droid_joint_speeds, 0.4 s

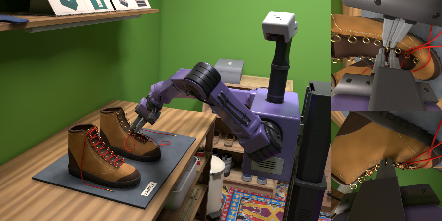R joints 83 30 103 85 -60 -54 122, 601 52 124, 23 80 -56, -79 -18 -58, 3. L joints 140 18 45 103 -68 -60 14, 590 90 128, 59 5 -81, -79 -18 -59, 12. Torso joints 601. Base. Camera 58 1267 671, 30 -89 -34, -94 -33 4

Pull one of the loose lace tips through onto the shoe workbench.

[-0.01, 0.10, 0.02, 0.02, 0.09, -0.05, -0.08, 1.00, 0.00, 0.00, 0.00, 0.00, 0.00, 0.00, 0.00, 0.87, 0.000, 0.000, 0.000, 0.000]
